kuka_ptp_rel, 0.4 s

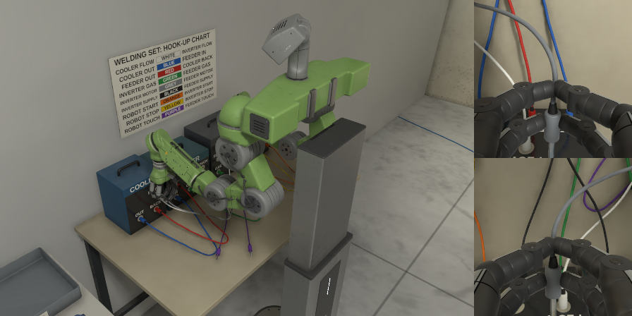R joints 5 -32 90 55 120 149 25, 450 -221 221, 0 0 -100, 1 100 0, 0, tips 19 -4 146, 18 6 146, -18 12 145, -18 -13 145. L joints 4 -31 88 56 62 -150 -32, 452 229 219, 0 -1 -100, 1 100 -1, 0, tips 19 6 143, 18 -5 143, -18 -13 145, -18 12 145. Torso joints 842. Base. Camera -625 1021 1227, 56 -63 -53, -74 -67 1

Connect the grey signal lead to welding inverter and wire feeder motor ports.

R: PTP_REL {A1 -0.97, A2 0.39, A3 -0.15, A4 -0.24, A5 -0.45, A6 0.13, A7 0.72}
L: PTP_REL {A1 0.99, A2 0.78, A3 -0.71, A4 -0.25, A5 0.21, A6 0.16, A7 -0.98}
SET_base({forward -0.4, left -1.6, turn_left -0.05})
